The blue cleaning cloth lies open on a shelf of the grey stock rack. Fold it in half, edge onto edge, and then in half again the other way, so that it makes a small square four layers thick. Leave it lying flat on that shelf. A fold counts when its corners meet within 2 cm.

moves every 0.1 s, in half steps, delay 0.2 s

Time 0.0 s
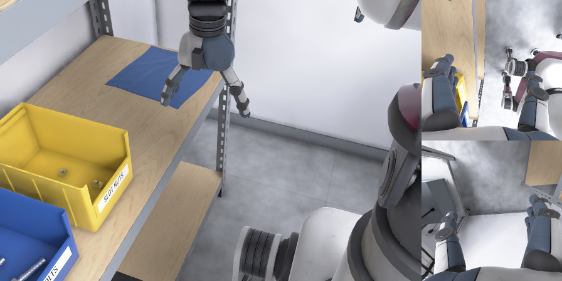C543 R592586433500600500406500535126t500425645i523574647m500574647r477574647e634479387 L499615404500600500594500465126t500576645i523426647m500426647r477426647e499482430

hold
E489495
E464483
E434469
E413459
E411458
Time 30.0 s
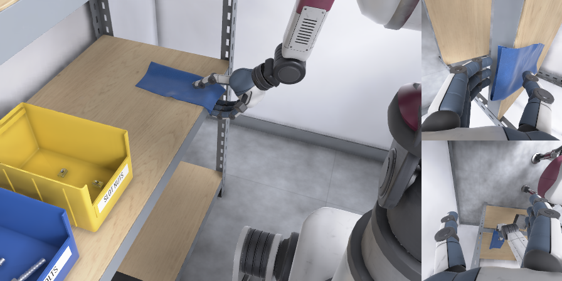C543 R597583453500600500485500401126t500425645i523574647m500574647r477574647e638497391 L505658457433570526435429525059t500569645i523492647m500492646r477492646e548541419

L504468498
L503470499
L503474499
L501484498
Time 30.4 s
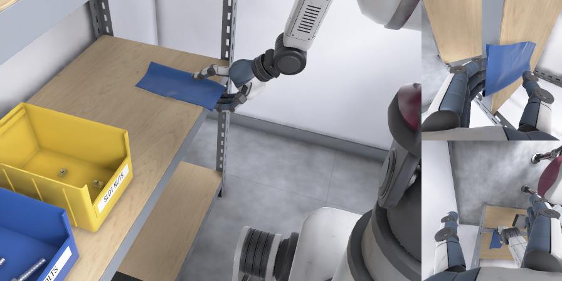C543 R597583453500600499485499401126t500425645i523574647m500574647r477574647e638497391 L505651457433570526435429525059t500569645i523492647m500492647r477492646e552534420

hold
hold
hold
hold
Lt500486502
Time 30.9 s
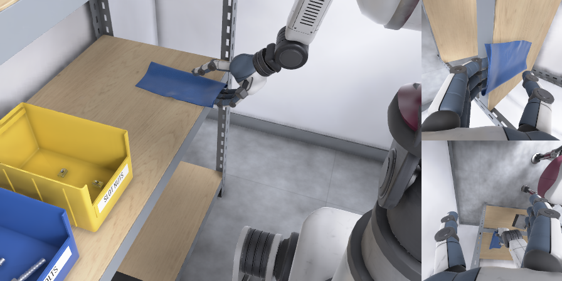C543 R597583453500600499485499401126t500425645i523574647m500574647r477574647e638497391 L505649457433570526435428525059t500569645i523492647m500492647r477492646e553532420

Lt500473504
Lt500472503
Lt500472500
Lt500472497
Lt500474496
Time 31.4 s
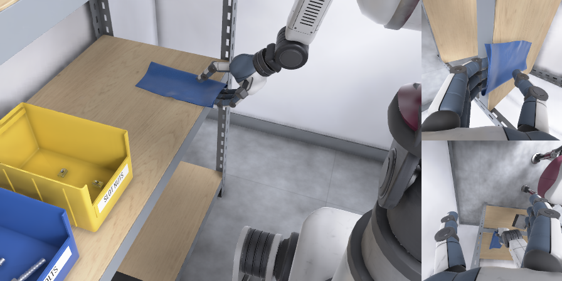C543 R597583453500600500485500401126t500425645i523574647m500574647r477574647e638497391 L505649457433570526435428525033t500542649i523492647m500492647r477492646e553532420

Lt500478496
Lt500481496
Lt500482496
hold
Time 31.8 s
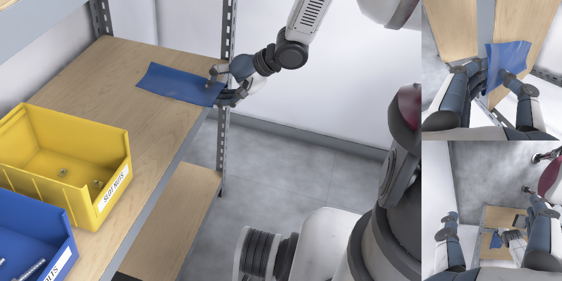C543 R597583453500600500485499401126t500425645i523574647m500574647r477574647e638497391 L505649457433570526435428525006t500516645i523492647m500492647r477492646e553532420

hold
hold
hold
L497486501499500494500e494478510
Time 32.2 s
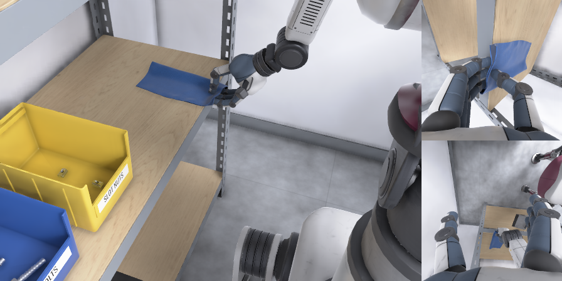C543 R597583453500600500485499401126t500425645i523574647m500574647r477574647e638497391 L505649457433570526435428525000t500506643i523492647m500489648r477492646e553532420

L494474501496500488500e492456516
L493468503494500487500
L490468505494500487500
L470458517491500477500
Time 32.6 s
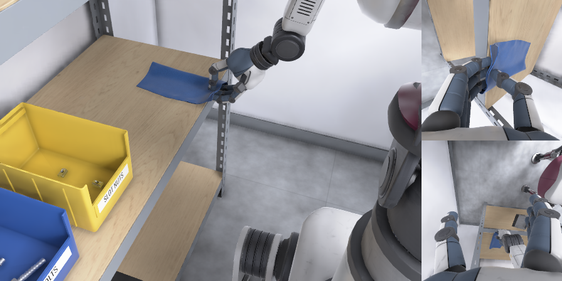C543 R597583453500600500485500401126t500425645i523574647m500574647r477574647e638497391 L505645457438575524430434527000t500506643i523492647m500489648r477492646e551525422

L453452522489500472500
L464468515491500480500
L488488504
hold
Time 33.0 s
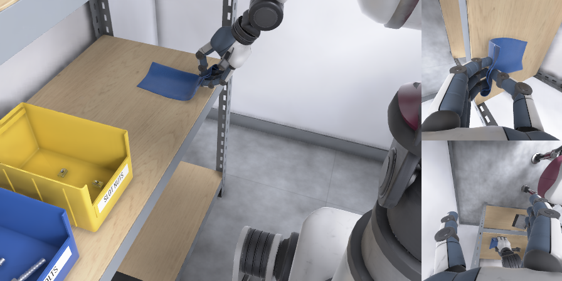C543 R597583453500600500485500401126t500425645i523574647m500574647r477574647e638497391 L498637460451585519421447531000t500506643i523492647m500489648r477492646e543512428

hold
hold
L477500509506500494500
L451500516512500489500
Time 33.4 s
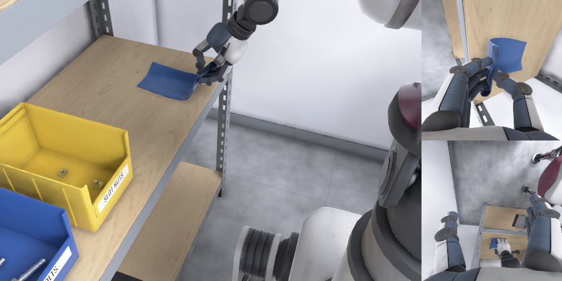C543 R597583453500600500485500401126t500425645i523574647m500574647r477574647e638497391 L498636460451585518421448531000t500506643i523492647m500489648r477492646e542511429

L445498519511500486500e578576452
L448494526511500483500e543574466
L454496527510502485500e507554485
L475500517
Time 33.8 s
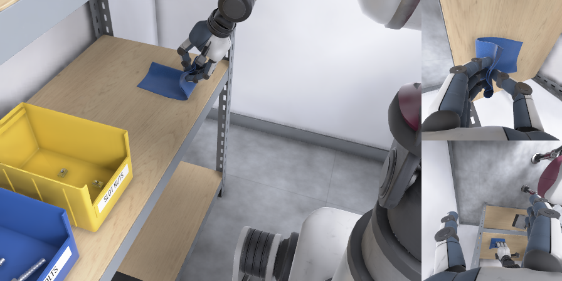C543 R597583453500600500485500401126t500425645i523574647m500574647r477574647e638497391 L487636465460588525415454527000t500506643i523492647m500488648r477492646e553524422

hold
hold
hold
hold
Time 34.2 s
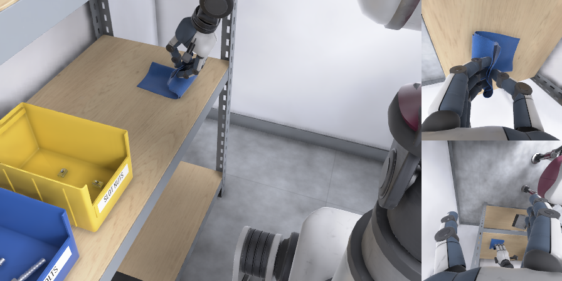C543 R597583453500600500485500401126t500425645i523574647m500574647r477574647e638497391 L484636467463589527414456527000t500506643i523492647m500488648r477492646e552527422

L467500514496502491500
L439500528492502483500
L452502524493502486500
L483500508
hold
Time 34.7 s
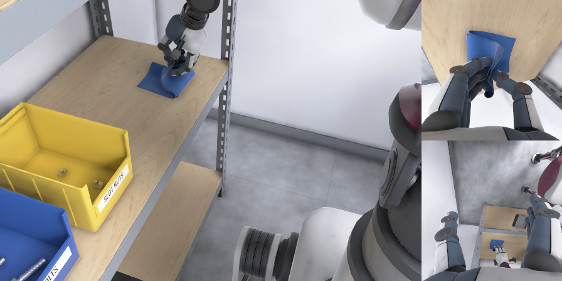C543 R597583453500600500485500401126t500425645i523574647m500574647r477574647e638497391 L476636470470592524411463529000t500506643i523492647m500488648r477492646e540525428

R500500500
hold
hold
hold
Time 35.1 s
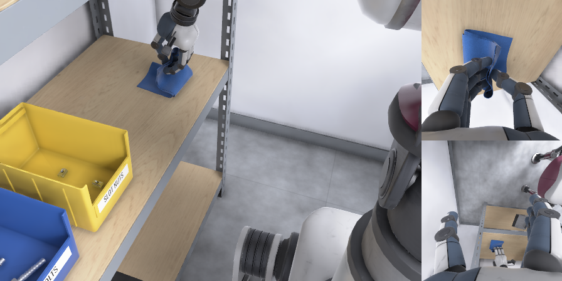C543 R597583453500600499485499401126t500425645i523574647m500574647r477574647e638497391 L475636471471593524411465529000t500506643i523492647m500488648r477492646e540525428

hold
Le505506496
L500500500e521528485
Le534552472
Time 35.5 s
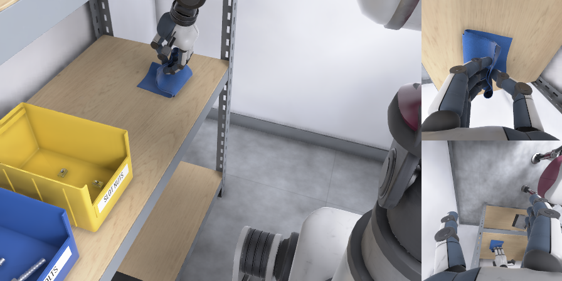C543 R597583453500600499485499401126t500425645i523574647m500574647r477574647e638497391 L475636471471593524411465529000t500506643i523492647m500488648r477492646e540526428

Le537562464
L500500500e532564461
Le524566458
Le518568457
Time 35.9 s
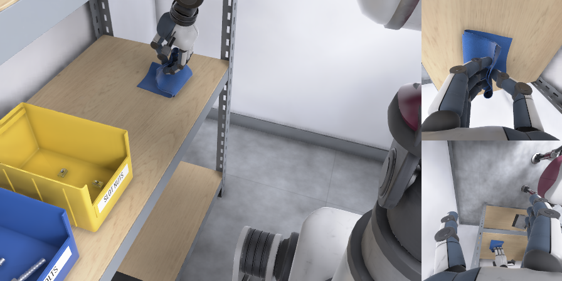C543 R597583453500600499485499401126t500425645i523574647m500574647r477574647e638497391 L475636471471593524411465529000t500506643i523492647m500488648r477492646e547538421

Le512568455
Le505566456
Le498564456
L500500500e494550465
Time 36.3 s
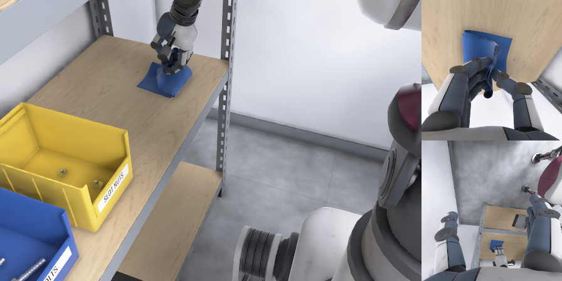C543 R597583453500600499485499401126t500425645i523574647m500574647r477574647e638497391 L475636471471593523411465529000t500506643i523492647m500488648r477492646e550552411

Le496524483
hold
hold
hold
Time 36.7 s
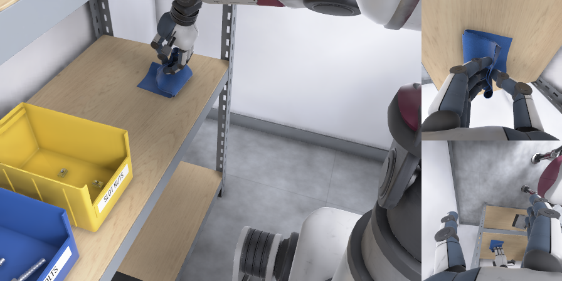C543 R597583453500600499485499401126t500425645i523574647m500574647r477574647e638497391 L475636471471593524411465529000t500506643i523492647m500488648r477492646e549558407

L470502517486500489500
L443504530472502477500
L446516525473502476500
L471526512482502479500
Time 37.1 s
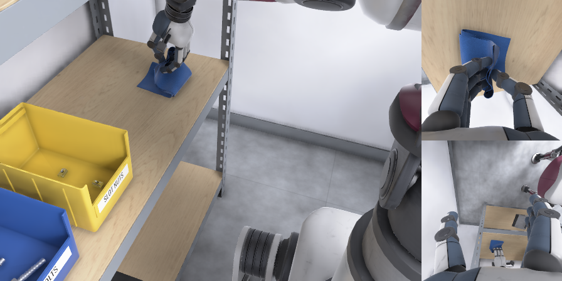C543 R597583453500600500485500401126t500425645i523574647m500574647r477574647e638497391 L470637474479597514409475533000t500506643i523492647m500488648r477492646e538556415

L484532506487502480500
L485534505489500481500
L489522502493500488500
hold
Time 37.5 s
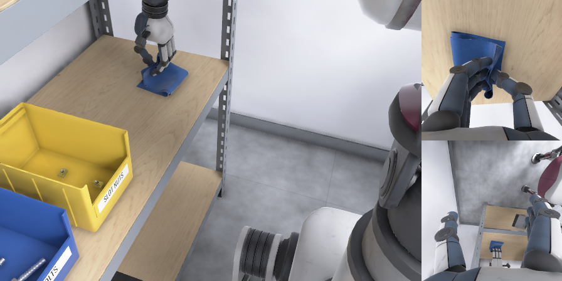C543 R597583453500600500485500401126t500425645i523574647m500574647r477574647e638497391 L465644476494600502407493536000t500506643i523492647m500488648r477492646e519556420

hold
hold
Lt500511502
Lt500515502
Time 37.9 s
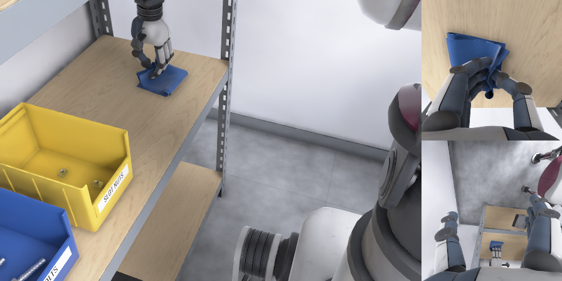C543 R597583453500600500485500401126t500425645i523574647m500574647r477574647e638497391 L464644475495600502407495536000t500506643i523492647m500488648r477492646e517556420

Lt500522505
Lt500523504
Lt500523503
Lt500523501
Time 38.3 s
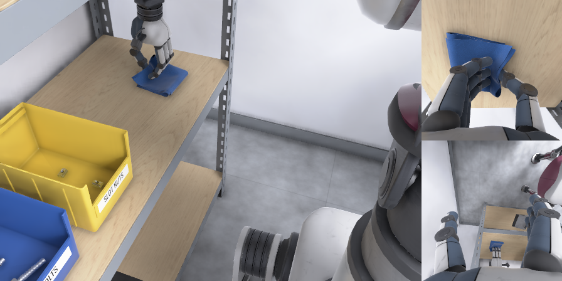C543 R597583453500600499485499401126t500425645i523574647m500574647r477574647e638497391 L464644475495600502407495536016t500525647i523492647m500492647r477492646e517556420

Lt500523499
Lt500523498
Lt500521497
Lt500516498
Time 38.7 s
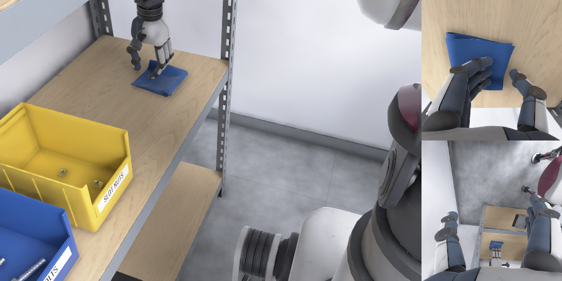C543 R597583453500600499485499401126t500425645i523574647m500574647r477574647e638497391 L464644475495600502407495536041t500550648i523492647m500492647r477492646e517556420

Lt500512498
Lt500508499
L504500498502500501500t500505499
L515494484504500512500
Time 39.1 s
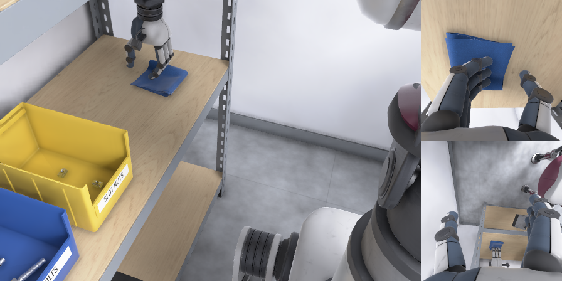C543 R597583453500600499485499401126t500425645i523574647m500574647r477574647e638497391 L464644475495600502407495536057t500566646i523492647m500492647r477492646e517556420

L529488466508500524500
L539492458511500528500e612522451
L538500463510500525500
L527512477505500515500
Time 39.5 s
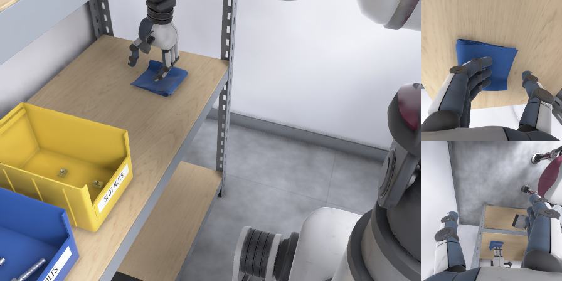C543 R597583453500600499485499401126t500425645i523574647m500574647r477574647e638497391 L470643470482598507408480535059t500568645i523492647m500492647r477492646e535558414

L515518491
L509514496
L512506496500500500500
L515502495
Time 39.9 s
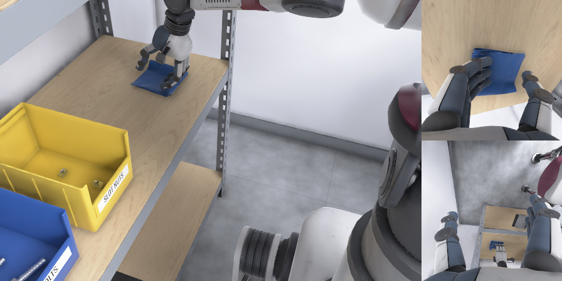C543 R597583453500600499485499401126t500425645i523574647m500574647r477574647e638497391 L474645467475596509410473535059t500568645i523492647m500492647r477492646e542561409

L513502494
L507500497
hold
hold
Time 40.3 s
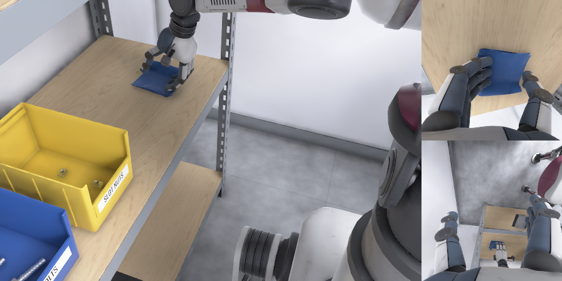C543 R597583453500600499485499401126t500425645i523574647m500574647r477574647e638497391 L476646466475596510410473534059t500568645i523492647m500492647r477492646e544560408

hold
L500504500
L501506498
L507504497
L511502498
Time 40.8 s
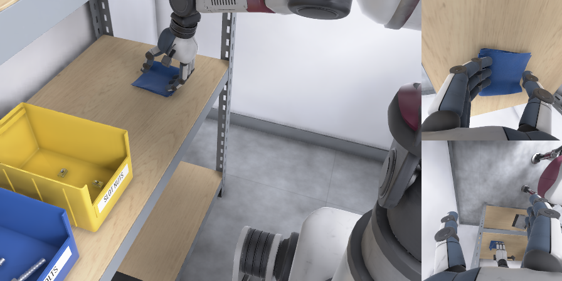C543 R597583453500600499485499401126t500425645i523574647m500574647r477574647e638497391 L476646465475596510410473535059t500568645i523492647m500492647r477492646e544561408

L512500496
L510500495
L507500497
hold
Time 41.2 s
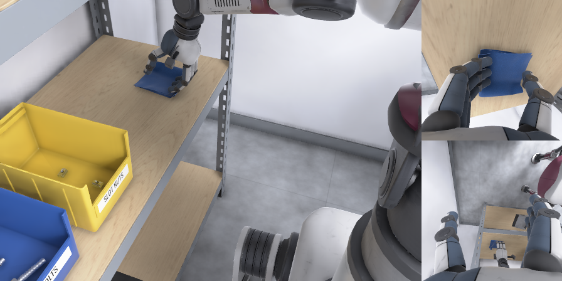C543 R597583453500600499485499401126t500425645i523574647m500574647r477574647e638497391 L479646465475596510410473535059t500568645i523492647m500492647r477492646e546560407

hold
Lt500490500
Lt500478503
Lt500476503
Lt500477501
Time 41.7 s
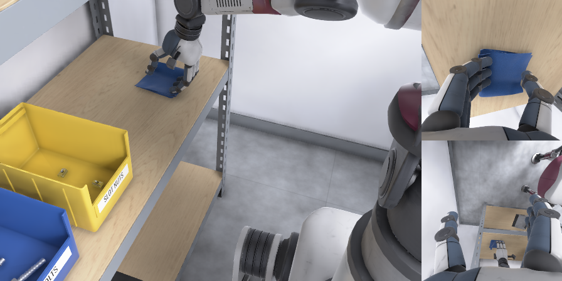C543 R597583453500600499485499401126t500425645i523574647m500574647r477574647e638497391 L479646465475596510410473534051t500561646i523492647m500492647r477492646e546560407

Lt500483499
Lt500487497
Lt500491498
hold
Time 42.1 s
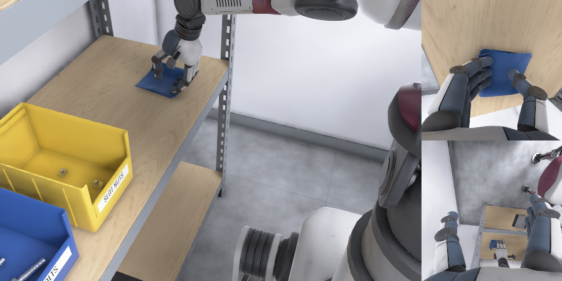C543 R597583453500600500485499401126t500425645i523574647m500574647r477574647e638497391 L479646465475596510410473534029t500538647i523492647m500492647r477492646e546560407

hold
hold
L494482501499500497500
L484466506497500493500
L463472514494500484500
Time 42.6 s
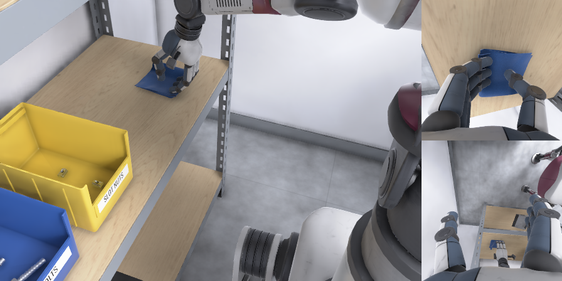C543 R597583453500600499485499401126t500425645i523574647m500574647r477574647e638497391 L479646464475596509410474535024t500533645i523492647m500492647r477492646e546560408

L445490519490500475500
L446500518490500475500
L457502515493500481500e421498528
L466506512495500485500
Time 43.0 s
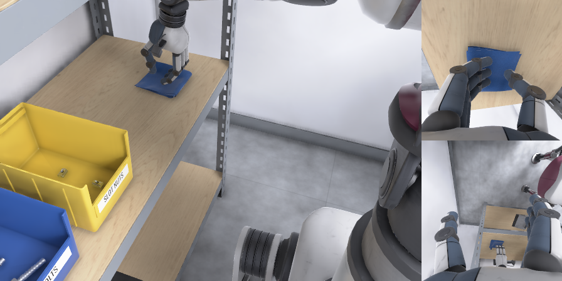C543 R597583453500600500485500401126t500425645i523574647m500574647r477574647e638497391 L470642468488599504407488536023t500533645i523492647m500492647r477492646e531556417

L467508510495500485500
L479504508
hold
hold
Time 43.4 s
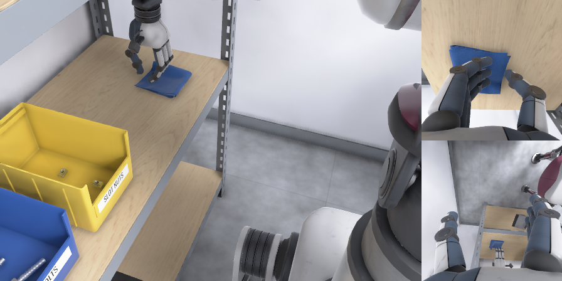C543 R597583453500600500485500401126t500425645i523574647m500574647r477574647e638497391 L463643470500600500407500536023t500533645i523492647m500492647r477492646e518556420

hold
L499508502499500494500
L497514501496500491500
L497518501495500490500
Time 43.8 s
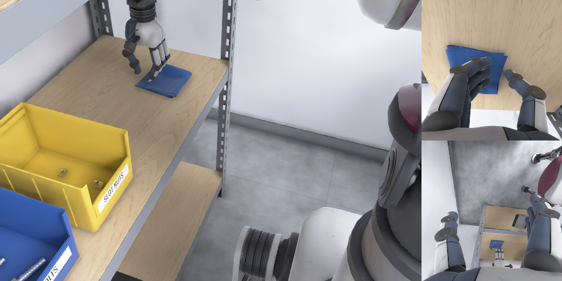C543 R597583453500600500485500401126t500425645i523574647m500574647r477574647e638497391 L463643470500600500407500536023t500533645i523492647m500492647r477492646e517556420

L497518501495500490500
L497514501498500492500
L500512500499500494500
hold
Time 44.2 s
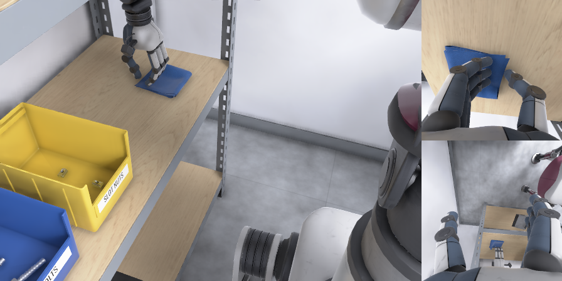C543 R597583453500600500485500401126t500425645i523574647m500574647r477574647e638497391 L463647470508600496407509536023t500533645i523492647m500492647r477492646e508556420

L501506498t500500499
Lt500500499
hold
Lt500491500
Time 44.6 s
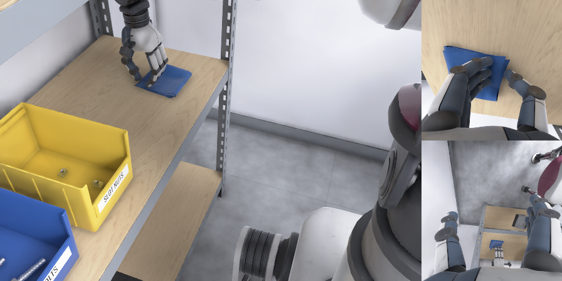C543 R597583453500600500485500401126t500425645i523574647m500574647r477574647e638497391 L462647470509600496407510536023t500532645i523492647m500492647r477492646e507556420

Lt500488502
hold
hold
L503506499
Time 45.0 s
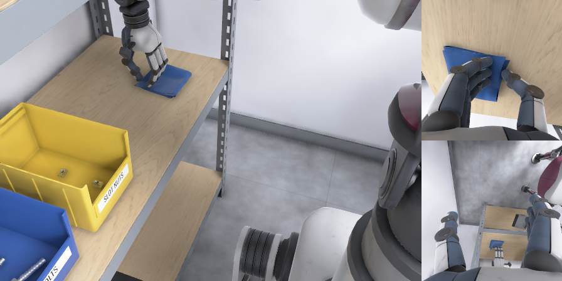C543 R597583453500600500485500401126t500425645i523574647m500574647r477574647e638497391 L462647470509600496407510536015t500525646i523492647m500492647r477492646e507556420

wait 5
L503504499
L503502499
hold
Lt500499500
Lt500497500
Lt500494500
Lt500487498
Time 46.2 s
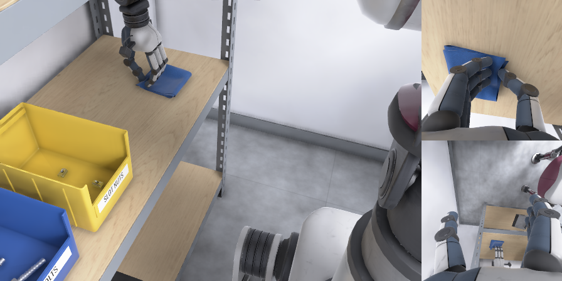C543 R597583453500600500485500401126t500425645i523574647m500574647r477574647e638497391 L462647470509599496407510536012t500521646i523492646m500492647r477492646e507556420

Lt500477491
Lt500476488
Lt500482491
Lt500493496
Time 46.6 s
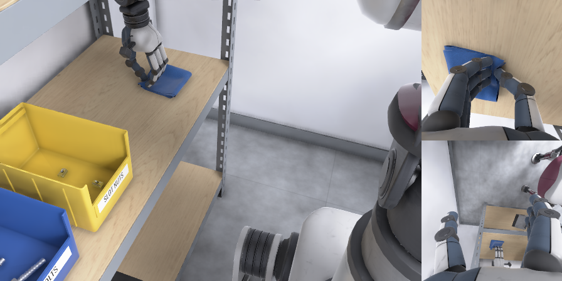C543 R597583453500600500485500401126t500425645i523574647m500574647r477574647e638497391 L462647470510599496407510536000t500508643i523492646m500490647r477492646e507556420

Lt500499500
Lt500501501
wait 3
L503496499502500501500
L504492498502500504500
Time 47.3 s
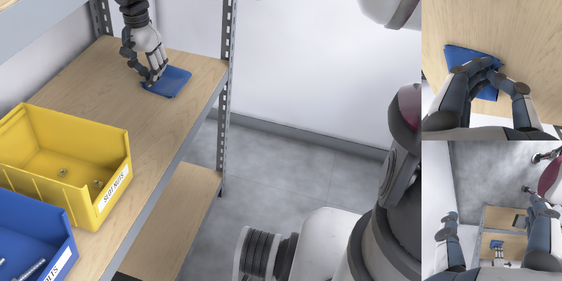C543 R597583453500600500485500401126t500425645i523574647m500574647r477574647e638497391 L462647470510599496407510536000t500499639i523492646m500489648r477492646e507556420

L506488499503500507500
L506488499503500507500
L511486498502500511500
L518482495505500515500
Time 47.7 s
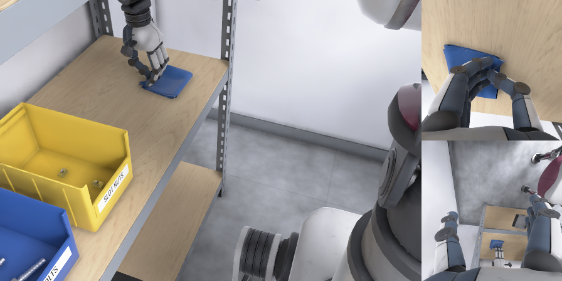C543 R597583453500600499485499401126t500425645i523574647m500574647r477574647e638497391 L463645470506600498407507536000t500500639i523492646m500488648r477492646e513556420

L521478492505500518500
L520480491506500516500
L512490496504500509500
L504498498
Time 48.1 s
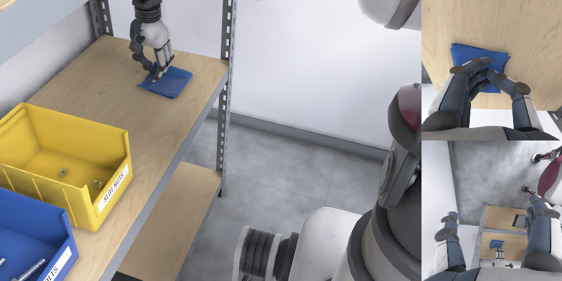C543 R597583453500600499485499401126t500425645i523574647m500574647r477574647e638497391 L467641469496600502407495536000t500500639i523492646m500488648r477492646e527556419

L500500500499500502500
L500500500
L500500504501500503500
L496496528505500510500
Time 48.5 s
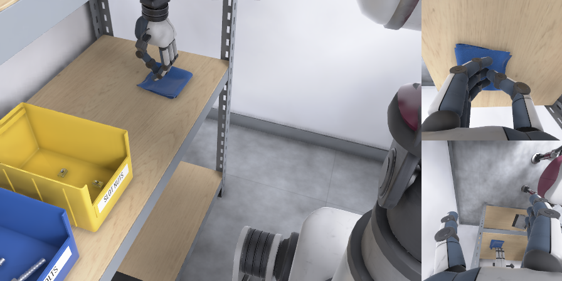C543 R597583453500600499485499401126t500425645i523574647m500574647r477574647e638497391 L468640468493600503407492536000t500500639i523492646m500488648r477492646e529556418

L493494555507500519500
L490492567509500523500
L489496562508500521500
L495510542506500513500
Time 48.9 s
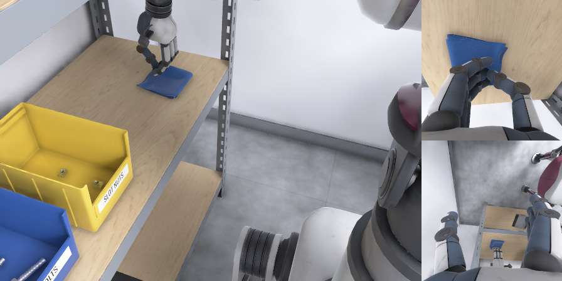C543 R597583453500600500485500401126t500425645i523574647m500574647r477574647e638497391 L466639476483598506408482535000t500500639i523492646m500488648r477492646e528556419

L498524518505500508500
L500534504
L499534502
L500522500
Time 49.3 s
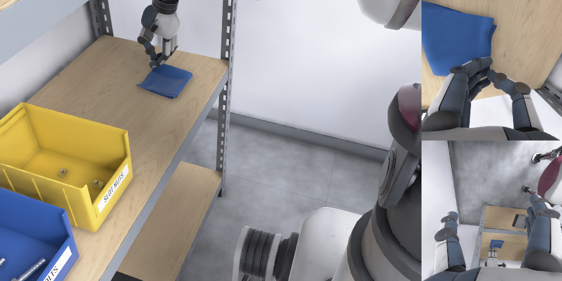C543 R597583453500600500485500401126t500425645i523574647m500574647r477574647e638497391 L465642484474596510410472534000t500500639i523492646m500488648r477492646e523557418

hold
hold
hold
L500474500t500515505i500495500m500499498r500495500
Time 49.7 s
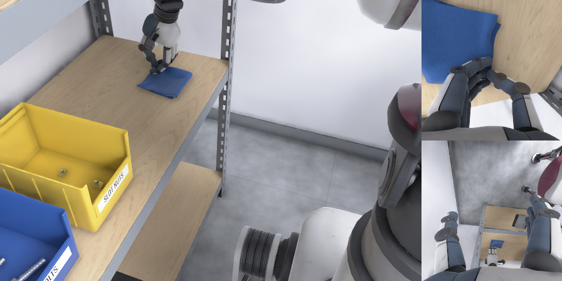C543 R597583453500600500485500401126t500425645i523574647m500574647r477574647e638497391 L465646484474596510410472534000t500500639i523492646m500488648r477492646e521558418

L499452494t500521505i500487500m500490498r500487500e532488502
L500456467t500529505i500484500m500484499r500484500e550496489
L500478436t500528502i500479500m500477500r500479500e562506478
L501490417t500531501i500476501m500474501r500476501e564512470
